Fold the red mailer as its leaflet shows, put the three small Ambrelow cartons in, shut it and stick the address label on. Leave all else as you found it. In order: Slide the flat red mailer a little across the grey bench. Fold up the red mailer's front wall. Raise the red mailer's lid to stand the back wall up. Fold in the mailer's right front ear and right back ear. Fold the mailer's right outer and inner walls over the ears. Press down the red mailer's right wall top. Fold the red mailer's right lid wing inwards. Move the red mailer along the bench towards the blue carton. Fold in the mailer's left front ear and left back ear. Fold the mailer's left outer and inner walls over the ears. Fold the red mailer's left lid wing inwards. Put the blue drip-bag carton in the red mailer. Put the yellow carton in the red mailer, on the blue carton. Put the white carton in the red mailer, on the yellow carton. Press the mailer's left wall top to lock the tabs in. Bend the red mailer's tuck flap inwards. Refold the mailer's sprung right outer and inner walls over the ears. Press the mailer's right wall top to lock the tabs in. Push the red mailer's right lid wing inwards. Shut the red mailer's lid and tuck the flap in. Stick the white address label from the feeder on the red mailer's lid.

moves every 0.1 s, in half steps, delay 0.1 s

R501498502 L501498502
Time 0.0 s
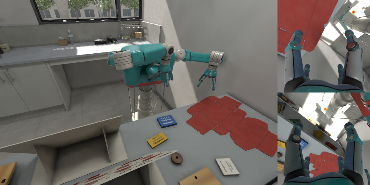C535 R542609446500600500596500528126t500427623i572500623m500572623r428500623e478558411 L628622457500600500403500474126t500573623i573500623m500427623r427500623e664594514

R499494502 L501492502
R499482502e501500498 L501482502e501476504
R498468501e501492498 L498468501e500458506
R499456502e502478499 L498456501e500446506
R499448502e502470501 L499448502e499442504
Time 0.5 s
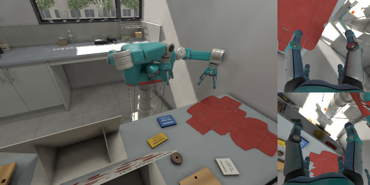C535 R541605446500600500596500528126t500427623i572500623m500572623r428500623e479558411 L628618457500600500404500474126t500573623i573500623m500427623r427500623e664589514

R501442502e503466503 L501442502e499442504
R500446500e501464504 L501444502e499444502
R500456500e501468502 L498456501e499456502
R498460501e501470502 L498460501e499458502
R501458502e501468502 L501458502e499458504
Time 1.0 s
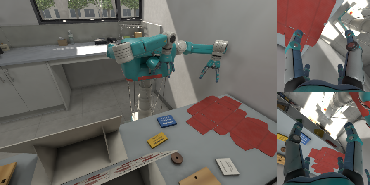C535 R542591446499600500596500528126t500427623i572500623m500572623r428500623e479549412 L628604457500600500403500474126t500573623i573500623m500427623r427500623e664575515

R499462502e501470502 L501460502e499460504
R499464502e500472500 L501464502e499462502
R500458500e500468500 L500458500e499456502
R500452500e502464501 L498452501e499450502
R499456502e502468499 L499456502e499450504
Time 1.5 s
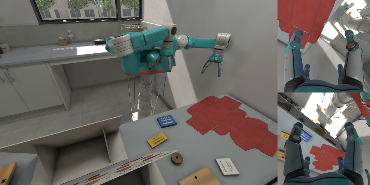C535 R542580445500600500596500528126t500427623i572500623m500572623r428500623e479540412 L628593457500600500403500474126t500573623i573500623m500427623r427500623e664563516

R499466502e502474499 L501466502e500456506
R500480500e502488499 L501480502e499472504
R500492500e502500499 Le501488502
hold
hold
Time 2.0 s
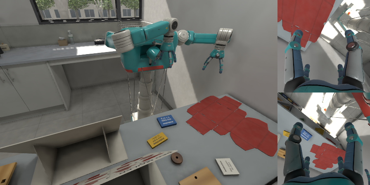C535 R542575445500600500596500528126t500427623i572500623m500572623r428500623e480535412 L628588457500600500403500474126t500573623i573500623m500427623r427500623e664554516

hold
hold
R492512494494494500500t500502501i499500501m500499501r501500501e491490498 L477508486500512500500e500500479
R485526486488488502500t500509503i487500504m500487504r513500504e482482497 L454520472500526500500e494500454
R479536479484484501500t500503500i497500500m500497500r503500500e482490495 L439528464499534498500e491502436
R479540479482482501500t500502499i498500499m500498499r502500499 L435532463499538498500e485514429
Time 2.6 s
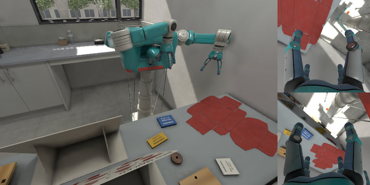C535 R540578444499600496595502532126t500430624i570500624m500570624r430500624e478533412 L623590454500600500402500483126t500573623i573500623m500427623r427500623e663554511

R479542479480480502500t500500498i502500497m500502497r498500497 L433532464500540500500e483514430
R477542480480480502500t500506499i495500498m500495498r505500498 L432532462498538501500e476518428
R477542478480482502500t500507502i493500502m500493502r507500502 L434532461498538501500e473526431
R477540478480482502500t500516502i476500503m500476503r524500503 L434532461500538500500
R477542480480480502500t500502500i496500500m500496500r504500500 L434532461500538500500
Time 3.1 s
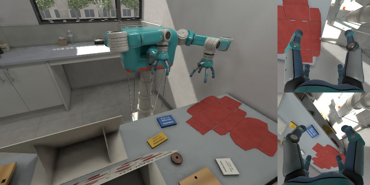C535 R534590437500598478588511547112t500437624i563500624m500563624r437500624e474535410 L606599444500600500402500518126t500573623i573500623m500427623r427500623e658558492

R477542480482480501500t500502498i498500498m500498498r502500498 L432532462500538500500
R477542478482482501500t500501498 L433532464500540500500
R478540477480482502500i500500499m500500499r500500499 L435532463500540500500
R478542477480480502500t500503499i497500499m500497499r503500499 L435532463500538500500
R478542477480480502500t500505500 L434532461498538501500
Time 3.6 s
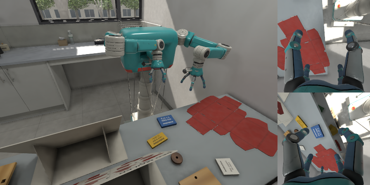C535 R528601431504592462578521559097t500445623i555500624m500555624r445500624e470539408 L588609433500600500415500552126t500573623i573500623m500427623r427500623e646567475

R477542478480482502500i496500500m500496500r504500500 L434532461498538501500
R477542480482482501500t500507500i495500500m500495500r505500500 L437530465500536500500
R477542480482482501500t500502500i495500500m500495500r505500500 L452524473500528500500
R477542478480480502500t500504500i495500500m500495500r505500500 L468514483498520501500
R477542478480480502500t500506500i495500500m500495500r505500500 L483504493
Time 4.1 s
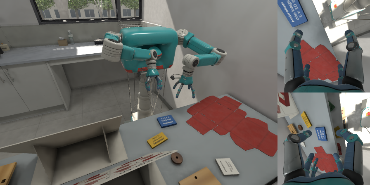C535 R522614424510584448566534567084t500452623i549500623m500549623r451500623e466545407 L572617423500600500436500576126t500573623i573500623m500427623r427500623e632571462

R477542480480482502500t500507500i495500500m500495500r505500500
R477538480482482501500t500503500i495500500m500495500r505500500
R480534483484484503500t500503500i495500500m500495500r505500500
R489520491490490501500t500510499i485500498m500485498r515500498 L501498502
Rt500501500i498500500m500498500r502500500
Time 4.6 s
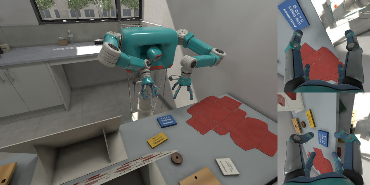C535 R516625418519575437553547571071t500458623i542500623m500542623r457500623e462550406 L570618422500600500439500579126t500573623i573500623m500427623r427500623e630571461

hold
hold
hold
hold
R498496501 L499496502
L499494504
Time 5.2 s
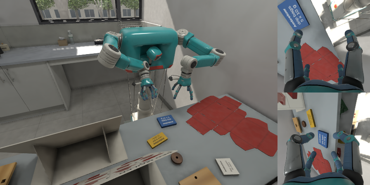C535 R516626417520574436552548571067t500459623i540500623m500540623r460500623e462551406 L570618422500600500439500579126t500573623i573500623m500427623r427500623e631571461

hold
R501496502
hold
hold
Re489516499
Re471548500
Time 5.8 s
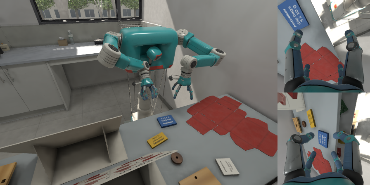C535 R516625417520574436552548571067t500459623i540500623m500540623r460500623e462551406 L570618422500600500439500579126t500573623i573500623m500427623r427500623e631571461

R496498501500502500500e457570503
Re454576508
Re456578513
R498498501e460578518
R496498499e463578524
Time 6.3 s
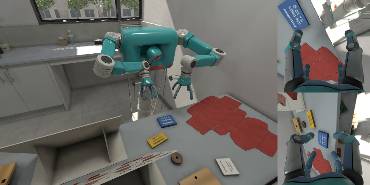C535 R516625418520574436552547571067t500459623i540500623m500540623r460500623e452567408 L570618422500600500439500579126t500573623i573500623m500427623r427500623e631571461

R496498499501500502500e467578529
Re472576533
Re478574538
R499498502e482574543
R496498501500502500500e483566541
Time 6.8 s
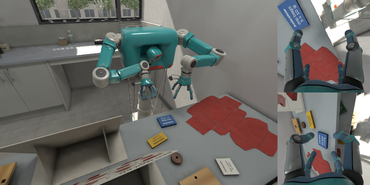C535 R516625417520574436551547572067t500459623i540500623m500540623r460500623e443587415 L570618422500600500439500579126t500573623i573500623m500427623r427500623e631571461

Re493538525
hold
hold
hold
Le494516502
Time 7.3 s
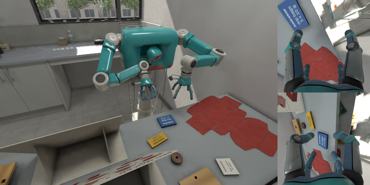C535 R516625417520574436552547571067t500459623i540500623m500540623r460500623e441596421 L570618422500600500439500579126t500573623i573500623m500427623r427500623e631571461

Le487540506
L499498502e480560510
Le472566513
L499498502e466566512
L497498503499502498500e462562513
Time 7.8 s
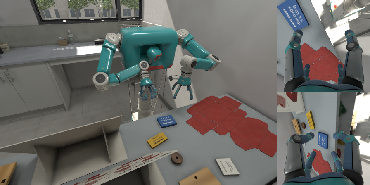C535 R516625417520574436552547571067t500459623i540500623m500540623r460500623e441596421 L570618422500600499439500579126t500573623i573500623m500427623r427500623e627582463

Le467548510
L499498502502500499500
hold
hold
hold
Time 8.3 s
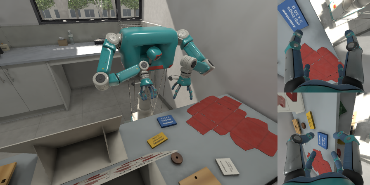C535 R516625417520574436552547571067t500459623i540500623m500540623r460500623e441596421 L570618422500600500439500579126t500573623i573500623m500427623r427500623e621592465

B496500505
B487500517
B476499534
R498496509 L501494510 B466500549
B457500561
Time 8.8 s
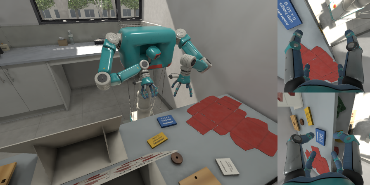C535 R519625424524574437547547574067t500459623i540500623m500540623r460500623e443596423 L572618432500600500434500575126t500573623i573500623m500427623r427500623e621592475

R501498502 B452501573
B451502578
R502498499 L500498500 B453503581
B459504581
B468505573
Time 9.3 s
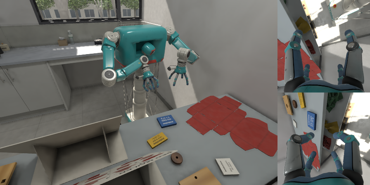C535 R524625449535574443533548582067t500459623i540500623m500540623r460500623e450596433 L575618467500600500422500562126t500573623i573500623m500427623r427500623e616592517

B479506560
hold
R499498498
L499498496500500500500
R494498500 L493496498
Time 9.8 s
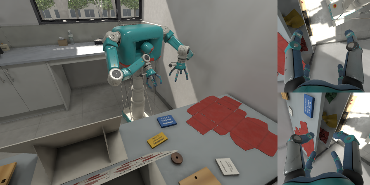C535 R531625458541574447523548585067t500459623i540500623m500540623r460500623e460596435 L580618481500600500415500553126t500573623i573500623m500427623r427500623e613592540

hold
hold
hold
hold
hold
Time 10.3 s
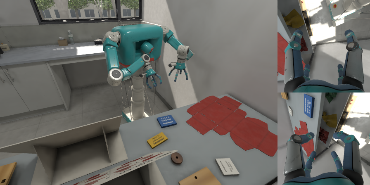C535 R531625458541574447523547585067t500459623i540500623m500540623r460500623e460596435 L580618481500600500415500552126t500573623i573500623m500427623r427500623e612591540

hold
B501500500
B509500503
B523500507
B537500506
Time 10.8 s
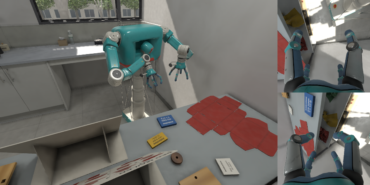C535 R533625458543574448521548585067t500459623i540500623m500540623r460500623e462596433 L581617482501600500414501550126t500573623i573500623m500427623r427500623e613591541

B548499504
B556499509
B560499514
B560500515
B556500514
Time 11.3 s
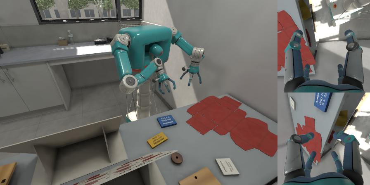C535 R553625439544574450518547586067t500459623i540500623m500540623r460500623e483596412 L600618466500600500412500547126t500573623i573500623m500427623r427500623e629591526

B547501510
B536501506
B522502499
hold
hold
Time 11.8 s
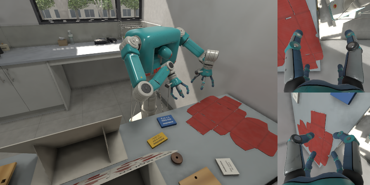C535 R572625424547574452513547587067t500459623i540500623m500540623r460500623e504596393 L617618453500600500409500542126t500573623i573500623m500427623r427500623e643591516

hold
hold
hold
hold
hold
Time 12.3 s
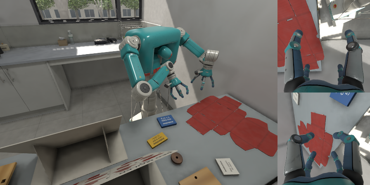C535 R571625424546574452514547587067t500459623i540500623m500540623r460500623e503596393 L617618452500600500410500543126t500573623i573500623m500427623r427500623e643591514

hold
hold
L508512485500496500500e505490496 B500500500
L520528469500492500500e510478491
L533546450500488500500e511466482
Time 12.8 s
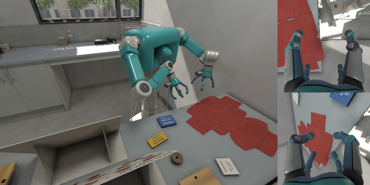C535 R571625424546574452514548587067t500459623i540500623m500540623r460500623e502596393 L618620450500600500409500542126t500573623i573500623m500427623r427500623e644591514

L541558435499484498500e504460472
L546562430498482499500e488474462
L545564428498484499500e470494455
L543566428498484501500
L542564431500484500500
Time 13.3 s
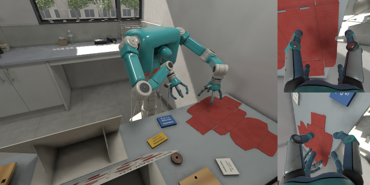C535 R571625424546574452514548587067t500459623i540500623m500540623r460500623e502596393 L629636432500600500404500528126t500573623i573500623m500427623r427500623e642584505

L534560446499486498500
L524556461498492499500
L515548479498496499500
L506542492
L498526501499502498500
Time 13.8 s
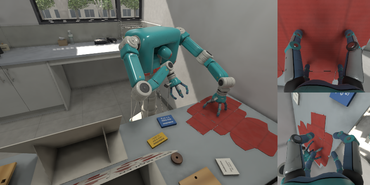C535 R571625424546574452514547587067t500459623i540500623m500540623r460500623e502596393 L636652420499600500402499519126t500573623i573500623m500427623r427500623e628583491

L492512507499504498500
L482512522500508500500
L469514536502512499500
L464512546501512498500t500498501i498500501
L463512549501512498500
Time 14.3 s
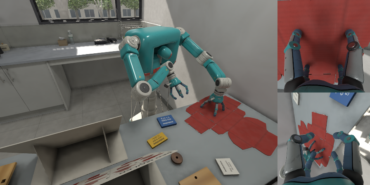C535 R571625424546574452514547587067t500459623i540500623m500540623r460500623e502596393 L632653424499600499403499525126t500574622i575500622m500426623r427500623e631586495

L463512549502514499500i497500501e520532546
L463512549502514499500t500497502m500502501
L464512548501514498500t500497502i496500502
L466512548501514498500t500496501m500503501
L470514540501512498500t500496501i496500502r502500501
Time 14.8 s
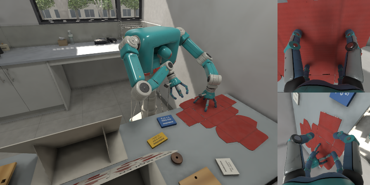C535 R571625424546574452514547587067t500459623i540500623m500540623r460500623e502596393 L623653435499600499407500536126t500574623i574500623m500426623r426500623e637592506

L478512532503508497500
L487500521i495500502
L493484511
L498464492i494500502
L502450472t500501500i497500501m500500501r499500500
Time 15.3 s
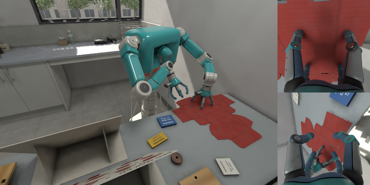C535 R571625424546574452514547587067t500459623i540500623m500540623r460500623e502596393 L620651440500600500408500540126t500571624i571500624m500428623r428500623e639593510

L505448440t500502499i502500499m500499500r499500500
L507454420500500500500
L507464425
L507474446
L502484472
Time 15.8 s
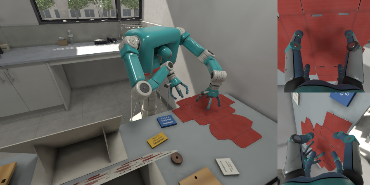C535 R571625424546574452514547587067t500459623i540500623m500540623r460500623e502596393 L621641424500600500409500540126t500572623i572500623m500427623r427500623e634583496

hold
hold
L501498502
R501498504 L498500499
R512502519500502500500 L486512489500498500500
R526506538499504498500t500501500i498500500m500498500r502500500 L472524477500496500500
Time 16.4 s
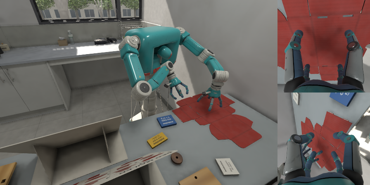C535 R571625424546574452514547587067t500459623i540500623m500540623r460500623e503596394 L622640421500600500409500540126t500572623i572500623m500427623r427500623e631581492

R542512563498506499500i499500500m500499500r501500500 L463540467499494498500
R555516579498508499500 L462550465499494498500
R560518586498510499500t500501500 L475552478
R560522586497510497500i499500500m500499500r501500500 L490546495
R557532583497510497500t500505499i493500499m500493499r507500499 L499532502
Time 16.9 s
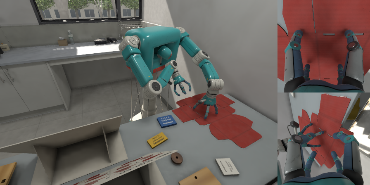C535 R583629440544573448520549585066t500460623i539500623m500539623r461500623e521602409 L614651413500600501407500536126t500572623i572500623m500427623r427500623e616582484

R551544579499508498500t500501500i499500500m500499500r501500500 L499524504
R542554564499506498500 L499524502t500499501r501500500
R533558548499506498500 L499524504501498498500
R520562525 Lr502500500
R506566506 Lt500498501
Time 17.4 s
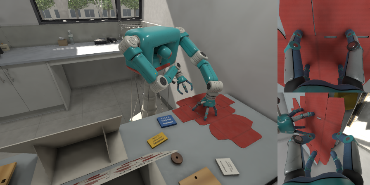C535 R595642459541570442528550582062t500462623i538500623m500538623r462500623e533606430 L614654413498600499407499537126t500574622i573500623m500427623r426500623e614582483

R501558496 Lr503500501
R503546491 Lt500497501
R509530481 Lm500501500
R512518471
R514508469 Lt500496502r504500502
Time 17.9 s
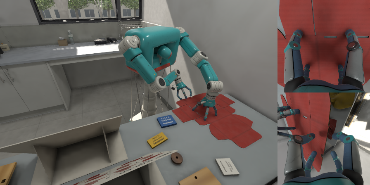C535 R597656459541571443528550582063t500462623i538500623m500538623r462500623e530610433 L614654413498600499407499536126t500574622i573500623m500427623r426500622e614582483

R511500476i499500500m500499500r501500500
R504486486t500505499i493500499m500493499r507500499
R500472494t500503500i497500500m500497500r503500500 Lr505500502
R498460494t500507499i491500498m500491498r509500498 Lt500495502
R500454492t500514496i479500494m500480494r520500494 Li499500501
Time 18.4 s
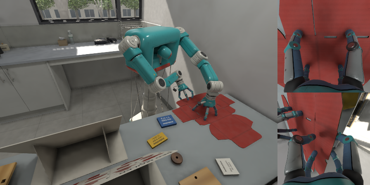C535 R599654454541571443528550582056t500465623i535500623m500534623r466500623e530609430 L614654413498600499407499536126t500574623i573500623m500427623r426500623e614582483

R502454485t500523491i467500485m500468485r532500485 Lm500502501r505500502
R506454477t500522490i466500482m500468483r530500484
R508458470t500511495i478500488m500481490r515500492 Lr506500502
R509466466t500505500i487500495m500490498r506500500 Lt500494502
R509470462t500495506i495500500m500499503r499500504
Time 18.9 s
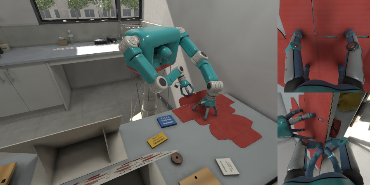C535 R599644450541571443528549582007t500490613i514500616m500511614r491500613e531605425 L614653413498600499407498536126t500574623i573500623m500427623r426500622e614582483

R512476457t500499503i489500496m500494499r506500499
R513488452t500510495i477500484m500483488r519500487 L499524504r506500503
R515496452t500512494i479500488m500485491r520500488 Lt500493502m500502501r507500503
R515504452m500490495r521500487 Lt500493503
R513510452t500507497m500494497r520500486
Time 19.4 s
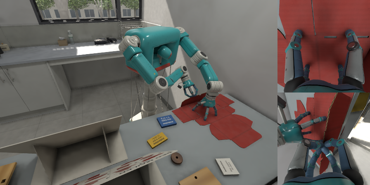C535 R602640441541571443528549582000t500492616i512500617m500501612r488500619e530602418 L614654412498600499407499536126t500574623i573500623m500427623r426500623e614582483

R509514455t500506497i483500491m500495498r518500487
R507516462t500504497i486500493m500498498r516500488 Lt500493503
R505510474t500502499i489500496m500501501r513500491 Lm500502502
R501504481t500501500i493500498m500503502r511500493 Lt500492503r508500503
Rt500499500i494500499m500504503r509500493
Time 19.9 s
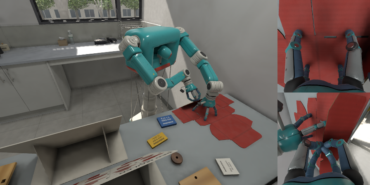C535 R605643432541571443528549582000t500491618i510500616m500501613r488500621e528601416 L613653412498600499406498535126t500573623i573500623m500427623r427500623e613582482

Rt500499500i496500499m500505503r508500494 Lm500503501
Rt500498501i497500501m500505503r507500495 Lt500492502
Ri498500501m500505503r506500496 Lm500503500
Rt500499501i496500500m500501501r508500495
R501500489m500499499r509500494 Lm500504501
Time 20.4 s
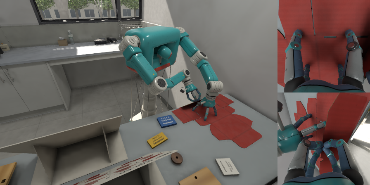C535 R605643432541571443528549582003t500490618i509500616m500506617r487500621e528601415 L613653412498600499406499535126t500573623i573500623m500427623r427500623e613582482

Li498500500
Ri497500500m500499499r508500494
R497494497r508500495
R493490504 Lt500491503
R486488523t500501500i497500500m500498500r507500497
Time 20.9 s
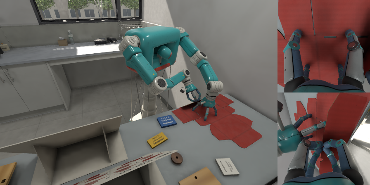C535 R604643432541571443529550582004t500490618i508500616m500507617r489500619e528601415 L613654412498600500406499535126t500573623i573500622m500427623r427500623e613582482

R481486539t500502500i497500500m500497500 Li497500502
R477488549t500501500r505500498 Lt500491504
R473490548t500492504i510500506m500511505r490500505
R466476533m500511505r488500506
R462460518r490500504 Lt500491503
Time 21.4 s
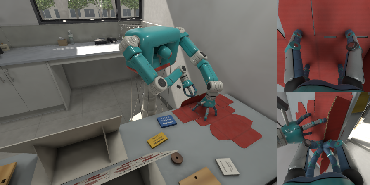C535 R599639441541571443528550582006t500489620i509500619m500509619r490500619e529603418 L613653412498600499406498535126t500573623i573500623m500427623r427500623e613582482

R473466508t500498502i506500502r497500501 Li497500501
R489486503i502500501
Ri501500500 Lt500490503m500505502
Li496500502
L502500499500500500500
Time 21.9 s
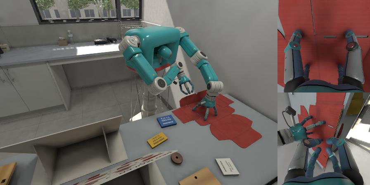C535 R593633444541571443528550582022t500482623i518500623m500518623r482500623e528603417 L613654412498600499406498535126t500573623i573500623m500427623r427500623e613582482

hold
L500502500
Lt500497501
Lt500499500i499500500m500503501r503500501
R500496500 Lt500501500m500502501r502500501
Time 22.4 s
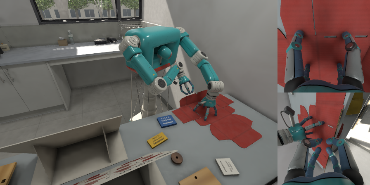C535 R593633444541571443528550582022t500482624i518500623m500518623r482500623e528603417 L613653412497600500406498535124t500567625i571500624m500429624r431500625e613581482

R494490502 L500516506501502496500m500501501r501500501
R488484502 L501530510500504494500t500502500
R490488501 L502534512t500502499i500500499r501500500
Lt500502499m500500499r500500499
Lt500502499r499500499
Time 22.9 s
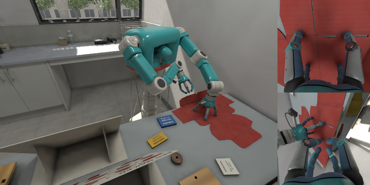C535 R592631444542571443528550582022t500482624i518500623m500518623r482500623e528603417 L613653412498600499407498536126t500569625i571500624m500429624r430500625e612581482

R502498499 Lt500502499i500500501m500500499
L499532511500502494500t500503499m500499500r499500500
Li500500501r498500500
hold
Lt500503499m500499500r497500499
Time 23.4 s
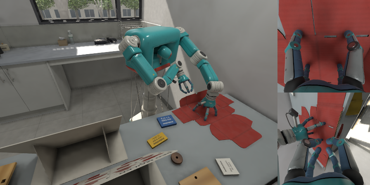C535 R592631444541571443528550582022t500482624i518500623m500518623r482500623e528603417 L613653412498600500407499536126t500571623i573500623m500429623r430500624e612581482

R504500499
hold
Lm500498499r496500498
hold
R499496496502500499500t500499500i501500500 L501528510t500502500
